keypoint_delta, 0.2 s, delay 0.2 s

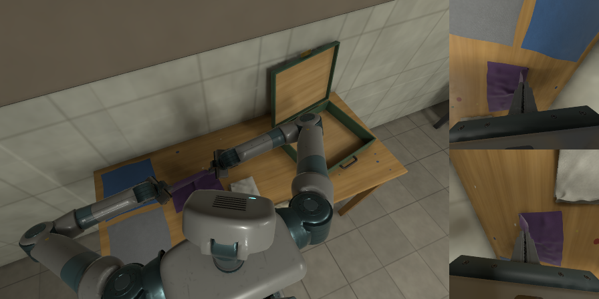R -109 1066 561, -39 88 26, 8 31 -95, 3. L -310 1066 465, 12 89 45, -71 -24 66, 3. Base. Camera 1168, -3 84 54, 100 4 0

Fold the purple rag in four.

R521542434496467553494481550 L537542437466467543472481543 B500500500
